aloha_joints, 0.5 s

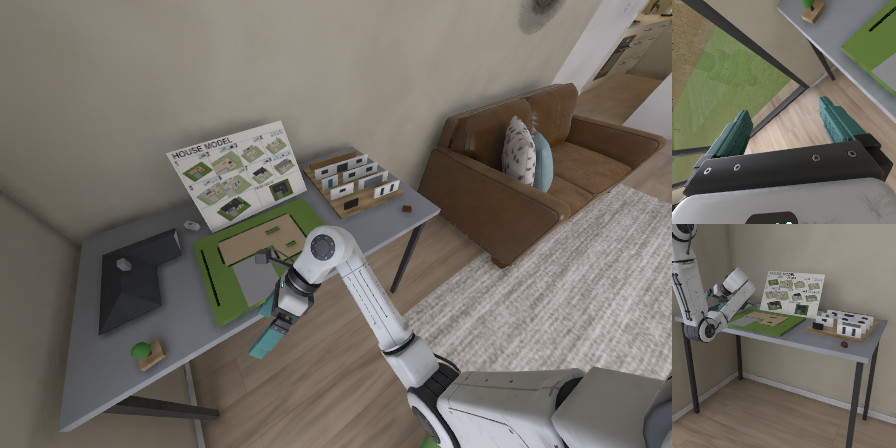R joints 16 3 -4 112 -127 107 -35, 710 133 948, 13 75 -65, 72 -52 -46, 94. Torso joints 509. Base. Head -46 48. Camera 497 138 1429, 47 -48 -74, -72 -70 0
[0.275, 0.059, -0.071, 1.947, -2.214, 1.874, -0.607, 1.00, 0.509, 0.000, 0.000, 0.000, -0.799, 0.829]

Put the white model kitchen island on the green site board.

[0.351, 0.329, -0.515, 1.881, -2.196, 1.838, -0.643, 1.00, 0.509, 0.000, 0.000, 0.000, -0.799, 0.829]
